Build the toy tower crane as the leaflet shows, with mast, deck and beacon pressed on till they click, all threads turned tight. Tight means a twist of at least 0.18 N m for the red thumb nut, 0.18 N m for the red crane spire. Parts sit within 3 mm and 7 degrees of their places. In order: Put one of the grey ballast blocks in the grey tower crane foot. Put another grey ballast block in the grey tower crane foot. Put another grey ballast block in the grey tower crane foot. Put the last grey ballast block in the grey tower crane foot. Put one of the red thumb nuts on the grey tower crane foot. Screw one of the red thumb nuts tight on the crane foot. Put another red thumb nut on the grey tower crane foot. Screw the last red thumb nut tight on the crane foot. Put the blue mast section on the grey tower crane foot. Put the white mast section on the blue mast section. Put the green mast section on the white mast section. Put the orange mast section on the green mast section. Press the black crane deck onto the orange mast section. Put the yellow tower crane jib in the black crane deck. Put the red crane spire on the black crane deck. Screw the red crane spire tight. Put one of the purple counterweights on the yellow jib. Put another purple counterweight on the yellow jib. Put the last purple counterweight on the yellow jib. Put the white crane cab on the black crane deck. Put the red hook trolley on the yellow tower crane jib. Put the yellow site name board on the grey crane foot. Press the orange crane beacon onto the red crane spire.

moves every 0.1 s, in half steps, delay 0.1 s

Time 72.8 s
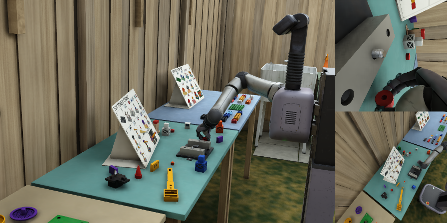C514 R556654728533586539423500564023t513521604i520556605m506556605r492535548e603578746

R504494504459500534500
R506496504459500534500
R506498504459500534500
R506500504459500534500
R504502504459500534500
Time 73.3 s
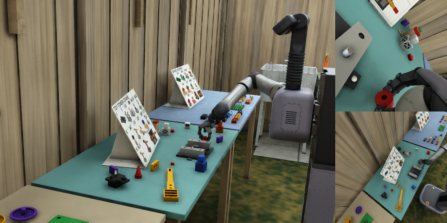C514 R556654728511599513423500564023t513521604i520556605m506556605r492536548e621580755

R506504504459500534500
R507506505459500534500
R507506505459500534500
R505508506459500534500
R504508504459500534500
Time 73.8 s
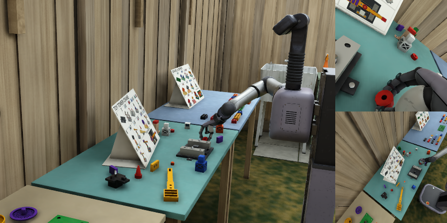C514 R556655729485597482423500564023t513521604i520556605m506556605r492536548e644587758

R504510504460500531500
R504510503470500524500
R503510501
hold
hold
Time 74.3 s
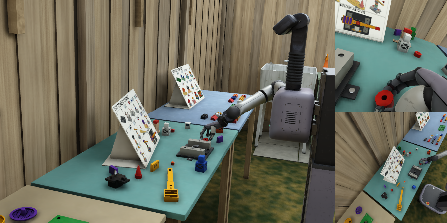C514 R557656729469587462423500564023t513521604i520556605m506556605r492536548e653590757

hold
hold
R499500498t502513496i499494498m499494498r500501499
R499502498t501504499i500498499m500498499r500500499
Rt500499500i500501500m500501500r500499500
R499500498502498499500t499498500i500502500m500502500r500499501
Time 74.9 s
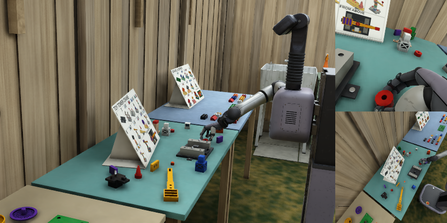C514 R557657729468587462423500564024t513520604i520556605m505556605r492536547e653590757

R499494498510488493500t500497500i500504500m500504500r500500501
R498486496518478487500t500497500i500505500m500505500
R496482496527470482500t500490500i500512501m500513501r500499503
R496478493530466480500r500499505
R496478493533466481500i500507500r500498505
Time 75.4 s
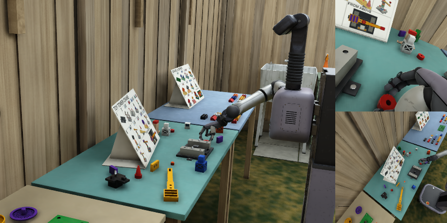C514 R557656729476591466418500557036t513515605i520563605m506563605r492535548e651589758

R499478494534464483500r500500504
R499478494535464485500r500500503
R499480494535464485500
R498484492536464486500
R498490492535466489500
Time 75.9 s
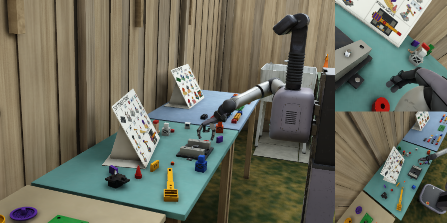C514 R557652728495599487405500533050t513508604i520570605m506571606r492534555e645585758

R499496494526476494500e482498500
hold
hold
hold
hold
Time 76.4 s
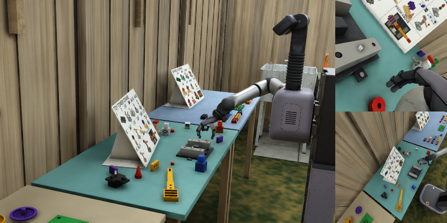C514 R557651728500600500402500520050t513508604i520570605m506571606r492534555e643585758

hold
R502516504t500506500i500495500m500495500
R503532510
R503540510i500495500m500495500
R503534505t500504500i500495500m500494500
R500522500t500504500i500495500m500494500
